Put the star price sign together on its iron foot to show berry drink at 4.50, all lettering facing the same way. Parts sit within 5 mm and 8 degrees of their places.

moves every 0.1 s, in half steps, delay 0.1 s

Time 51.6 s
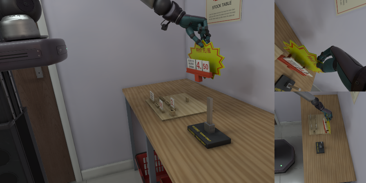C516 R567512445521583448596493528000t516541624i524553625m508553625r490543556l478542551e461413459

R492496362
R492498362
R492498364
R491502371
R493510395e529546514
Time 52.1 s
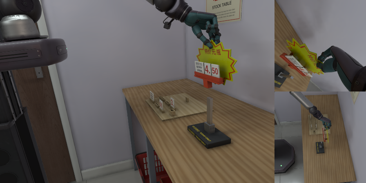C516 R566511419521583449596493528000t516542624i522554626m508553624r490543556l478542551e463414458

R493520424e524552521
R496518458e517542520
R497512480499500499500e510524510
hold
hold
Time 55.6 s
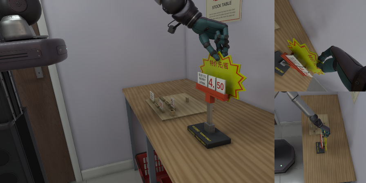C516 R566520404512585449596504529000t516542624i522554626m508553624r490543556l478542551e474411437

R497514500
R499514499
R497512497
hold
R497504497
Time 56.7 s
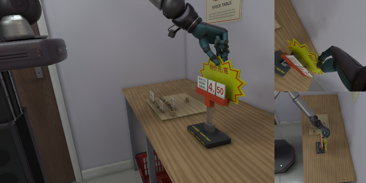C516 R566524404512585449596504529000t516542624i522554626m508553624r490543556l478542551e475416443

hold
hold
hold
R487508493501500499500
R484504493504500493500t502524489i498487494m498489494e486556587
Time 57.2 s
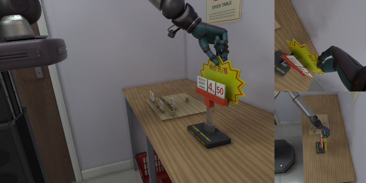C516 R565524404512585449596504529000t515542624i522554626m508553624r490543556l478542551e475416444

R480500495504500490500t501508497i500496498m499496498e480568601
R482500496503500489500t500499500i500501500m500501500
R487500496t500497500i500503500m500503500
Rt500495500i500505500m501505500
R501500496500500500500t501487499i500511499m500512500r500499502l501498502
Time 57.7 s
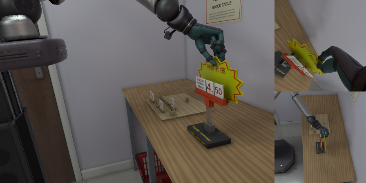C516 R563524404517585451596498529002t515539624i522557626m508556624r490543556l478542551e471425459

R506500497500500506500t500489500i501512499m500513500r500498506l500499502
R510502498499500507500t500493500i501507500m498508501r500499504l501498505
R513498501499500507500i501500501m499501501r500499503l500500504
R510498501m499497501r500500502l500499502
Rl500500502
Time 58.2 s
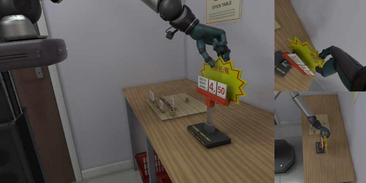C516 R564525404514586450596502529024t515528624i524567626m507567625r490541561l478540556e473423454

Rr500500502
Rr500500502
Rr500500502l500500502
Rr500500502
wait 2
R497480497r500499501l501499501
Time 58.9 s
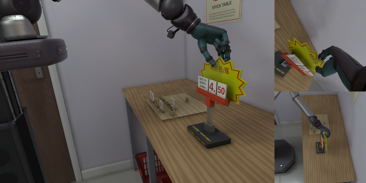C516 R565524404513586450596502529022t515528624i524565626m507565626r490541565l478540559e473421451

R497462497501500501500
R496444496e489404373
R496430496e483394339
R477430492e470408370
R446442487e453424416
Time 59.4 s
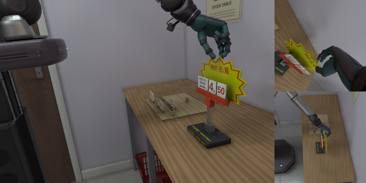C516 R565517404513586450596503529022t515528624i524565626m507565626r490540566l479539560e472409437

R418462482499500499500t500490500i500510500m500511500e446432426
R401478479500500497500t500485500i500515500m500515500e445436405
R395484476501500493500e444442391
R389484474504500487500e440448392
R386480476504498482500
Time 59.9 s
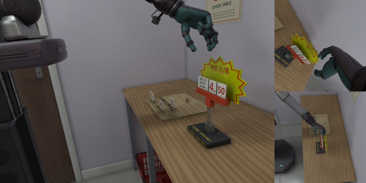C516 R549510400514586450596501528049t515515624i524579626m507579626r490540566l479539560e462395418

R398480482504498479500
R418482487504498482500
R446488492504498487500
hold
hold
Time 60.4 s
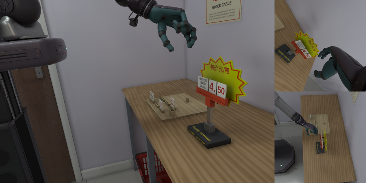C516 R533507397524585452595489529052t515513624i524580626m507580626r490540566l479539560e452388403

hold
hold
hold
hold
hold
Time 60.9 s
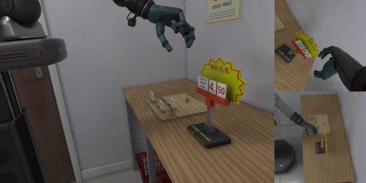C516 R532507397525585453595488529052t515513624i524580626m507580626r490540566l479539560e451388402

hold
hold
hold
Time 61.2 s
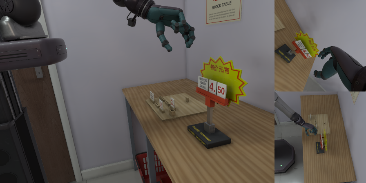C516 R532507396525585453595489529052t515513624i524580626m507580626r490540566l479539560e451387402

hold
R497498500
done
